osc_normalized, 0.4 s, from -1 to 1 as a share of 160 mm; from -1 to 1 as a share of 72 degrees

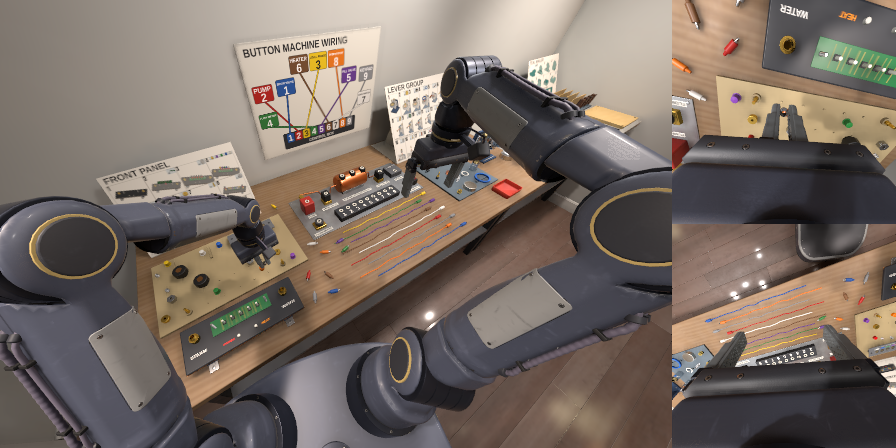R 381 -367 355, 0 0 -100, 0 100 0, 110. L 457 72 111, 0 0 -100, -36 93 0, 11. Base. Camera 47 -25 704, 62 -20 -76, -31 -95 0

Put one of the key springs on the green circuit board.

[0.000, 0.000, 0.000, 0.000, 0.000, 0.000, -1.00, -0.236, 0.119, 0.000, 0.000, 0.000, -0.537, 0.99, 0.000, 0.000, 0.000]
